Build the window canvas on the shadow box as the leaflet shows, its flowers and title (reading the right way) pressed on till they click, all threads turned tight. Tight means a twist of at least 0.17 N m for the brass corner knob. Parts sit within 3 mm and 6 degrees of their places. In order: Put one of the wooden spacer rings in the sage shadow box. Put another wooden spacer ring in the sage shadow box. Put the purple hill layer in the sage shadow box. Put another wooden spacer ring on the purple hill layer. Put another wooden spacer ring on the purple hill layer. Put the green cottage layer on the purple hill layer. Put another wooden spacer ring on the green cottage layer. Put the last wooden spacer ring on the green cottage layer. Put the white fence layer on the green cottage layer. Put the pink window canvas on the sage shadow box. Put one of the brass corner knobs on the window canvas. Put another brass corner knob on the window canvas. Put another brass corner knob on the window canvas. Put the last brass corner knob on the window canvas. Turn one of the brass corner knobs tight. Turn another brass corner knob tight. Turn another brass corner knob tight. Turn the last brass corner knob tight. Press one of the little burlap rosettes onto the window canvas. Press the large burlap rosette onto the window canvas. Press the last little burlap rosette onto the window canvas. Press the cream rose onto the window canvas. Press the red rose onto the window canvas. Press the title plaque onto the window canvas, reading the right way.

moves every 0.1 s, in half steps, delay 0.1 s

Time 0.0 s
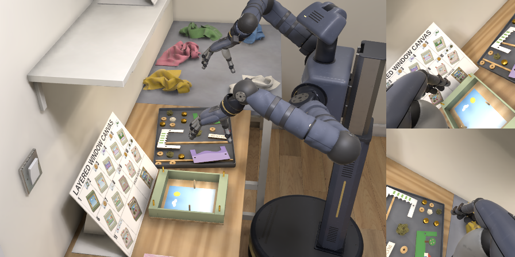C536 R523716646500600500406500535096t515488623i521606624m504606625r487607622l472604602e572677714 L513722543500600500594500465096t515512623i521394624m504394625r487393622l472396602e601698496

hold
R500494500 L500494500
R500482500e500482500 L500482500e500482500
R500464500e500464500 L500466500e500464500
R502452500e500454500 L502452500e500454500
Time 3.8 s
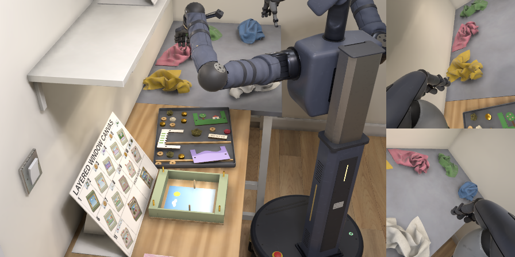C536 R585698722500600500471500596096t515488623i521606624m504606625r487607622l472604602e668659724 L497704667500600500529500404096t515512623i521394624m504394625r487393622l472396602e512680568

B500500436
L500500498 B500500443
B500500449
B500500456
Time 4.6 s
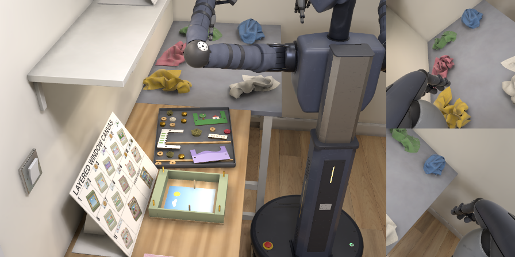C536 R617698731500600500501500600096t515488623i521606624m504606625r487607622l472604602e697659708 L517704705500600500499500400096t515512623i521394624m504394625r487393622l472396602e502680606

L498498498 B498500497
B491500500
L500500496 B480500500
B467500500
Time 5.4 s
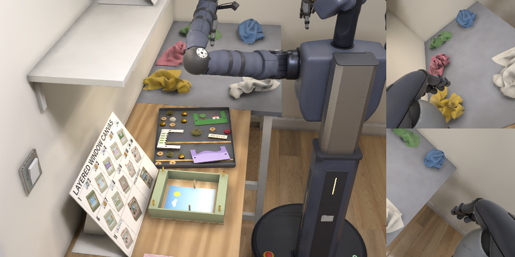C536 R618698712500600500503500600096t515488623i521606624m504606625r487607622l472604602e698659688 L518704688500600500497500400096t515512623i521394624m504394625r487393622l472396602e501680589

B434500500
B435500500
B438500500
B444500500
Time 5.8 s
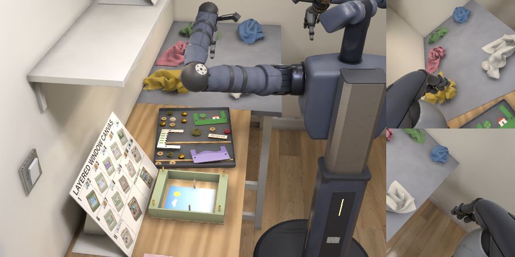C536 R617698684500600500503500600096t515488623i521606624m504606625r487607622l472604602e697659660 L517704660500600500497500400096t515512623i521394624m504394625r487393622l472396602e500680561

B452500500
B462500500
B473500500
B485500500
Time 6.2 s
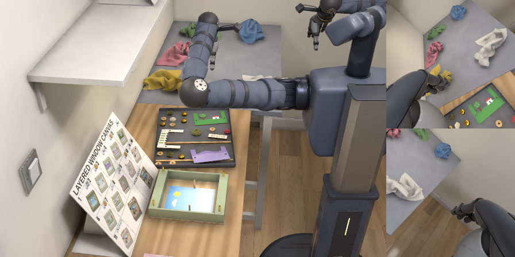C536 R617697663500600500503500600096t515488623i521606624m504606625r487607622l472604602e697659639 L516704638500600500497500400096t515512623i521394624m504394625r487393622l472396602e500680540

B495500501
B500500505
R500502506 B501500512
B501500520
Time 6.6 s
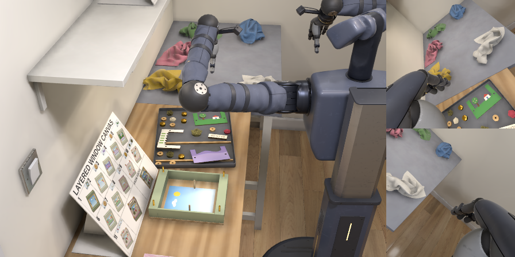C536 R616698660500600500503500600096t515488623i521606624m504606625r487607622l472604602e696659636 L516704635500600500497500400096t515512623i521394624m504394625r487393622l472396602e500680536

B500500526
R498498496 L498500496 B500500532
L498500498 B500500537
B500500543
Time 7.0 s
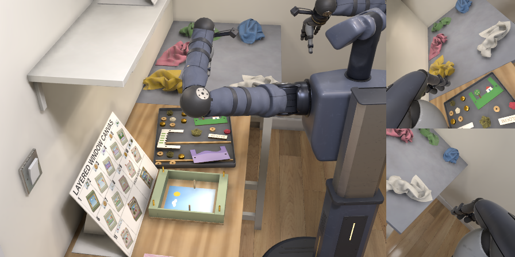C536 R608698659500600500496500600096t515488623i521606624m504606625r487607622l472604602e690659640 L510704626500600500504500400096t515512623i521394624m504394625r487393622l472396602e501680527

B500500549
R498500498 B500500554
B500500559
B500500563
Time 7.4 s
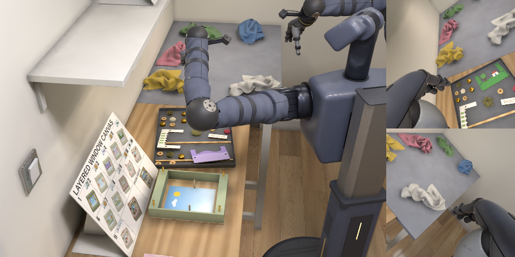C536 R593698655500600500482500598096t515488623i521606624m504606625r487607622l472604602e676659648 L500704609500600500519500402096t515512623i521394624m504394625r487393622l472396602e506680509

L500500498 B500500568
B500500572
B500500575
B500500578
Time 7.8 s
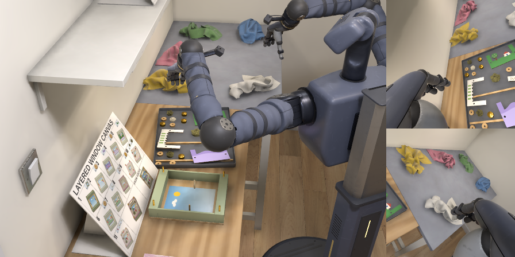C536 R573698646500600500462500593096t515488623i521606624m504606625r487607622l472604602e656659656 L491704582500600500538500407096t515512623i521394624m504394625r487393622l472396602e516680486

B500500581
B500500583
B500500585
B500500586
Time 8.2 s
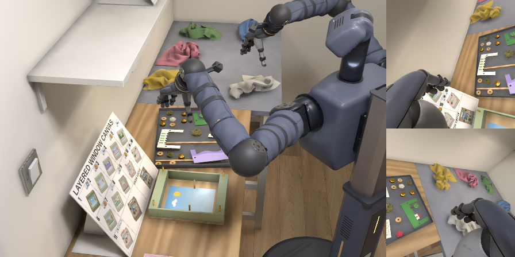C536 R552698630500600500442500581096t515488623i521606624m504606625r487607622l472604602e630659659 L487704549500600500558500419096t515512623i521394624m504394625r487393622l472396602e535680461

R500498498 B500500587
B500500587
B500500587
B500500587
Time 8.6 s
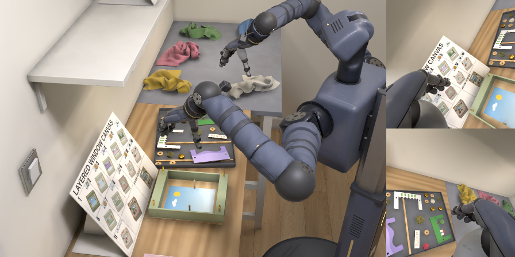C536 R534698608500600500423500564096t515488623i521606624m504606625r487607622l472604602e602659656 L492704513500600500577500436096t515512623i521394624m504394625r487393622l472396602e561680440

B500500586
B500500584
B500500581
B500500578
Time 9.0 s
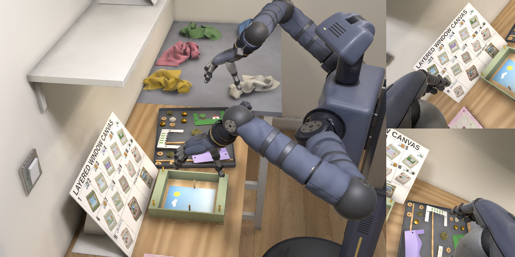C536 R522698582500600500409500542096t515488623i521606624m504606625r487607622l472604602e576659646 L506704480500600500591500458096t515512623i521394624m504394625r487393622l472396602e590680427

R500500502 B500500575
B500500572
B500500568
B500500564
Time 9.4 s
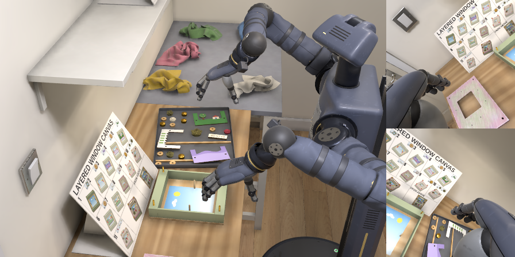C536 R518698558500600500402500521096t515488623i521606624m504606625r487607622l472604602e556659632 L525704455500600500598500479096t515512623i521394624m504394625r487393622l472396602e619680422

R502500502 B500500559
B500500554
B500500549
B500500544
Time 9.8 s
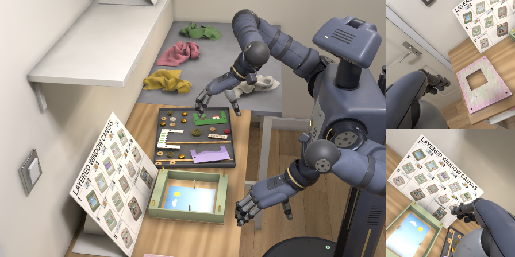C536 R518698538500600500400500503096t515488623i521606624m504606625r487607622l472604602e543659618 L543704438500600500600500497096t515512623i521394624m504394625r487393622l472396602e642680422

L498500502 B500500538
R500500502 B500500531
B500500525
B500500519
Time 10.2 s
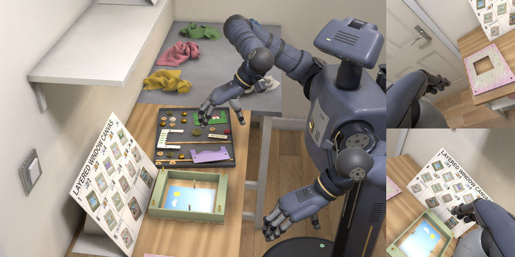C536 R521698526500600500400500491096t515488623i521606624m504606625r487607622l472604602e535659608 L557704429500600500600500509096t515512623i521394624m504394625r487393622l472396602e657680425

B500500512
R498500502 L498498502 B500500506
hold
hold
